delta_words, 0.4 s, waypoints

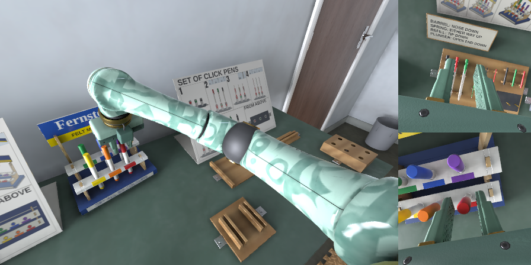R -217 342 396, -23 94 26, 76 0 65, 30. L -529 240 -90, -23 91 35, 83 0 55, 26. Base. Head -33 37. Camera 482, 0 60 80, 100 0 0

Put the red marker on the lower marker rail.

R right 46 up 63 near 8 tipnear 1 open 20 L right 1 up 1 tipaway 0 B500500500 E501500
